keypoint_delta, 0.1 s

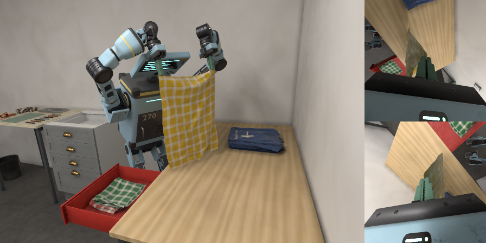R -108 85 1115, 19 95 -26, -55 32 77, 1. L 164 84 1306, 19 95 -26, 55 -32 -77, 2. Base. Camera 1448, -1 29 96, 100 5 0

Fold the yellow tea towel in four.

R500513501495504505500500498 L502514501494504506499500499 B500500500
